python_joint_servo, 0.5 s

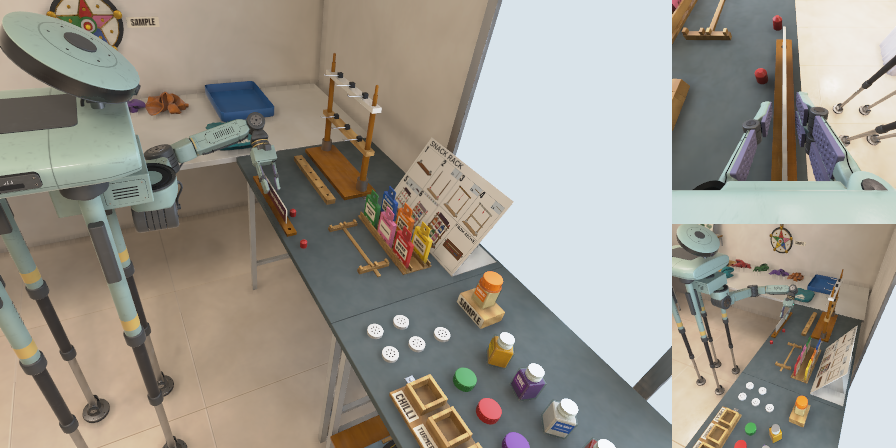R joints -86 79 78 81 52 102 87, 635 243 868, 0 -76 -64, -100 0 1, 30. Torso joints 615. Base. Camera 200 -1020 1772, 39 68 -62, 90 -43 9
arm.servo_j([-1.494, 1.377, 1.356, 1.408, 0.913, 1.783, 1.511])
arm.gripper.move(0.030)
torso.move(0.615)
base.move(0.000, 0.000, 0.000)

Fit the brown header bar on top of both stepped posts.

arm.servo_j([-1.509, 1.340, 1.378, 1.480, 0.938, 1.735, 1.483])
